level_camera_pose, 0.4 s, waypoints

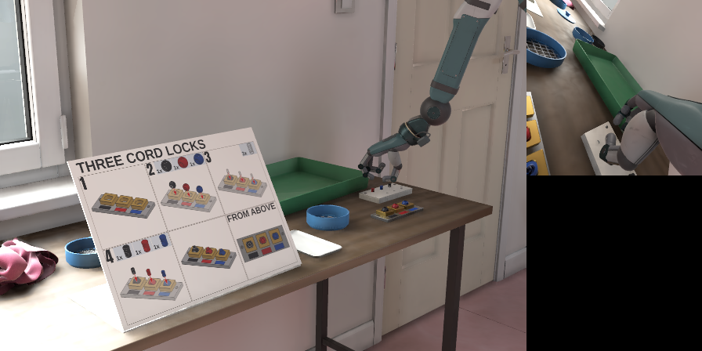R 299 513 1797, -10 99 4, -94 -10 33, 9, tips 17 30 106, 18 65 108, 7 43 74. Base. Camera 563, 0 27 96, 100 0 0
R575628699490599504406490533009t500500500i500500500m500500500 B500500500

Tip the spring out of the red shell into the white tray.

R579628681470592476422490562009
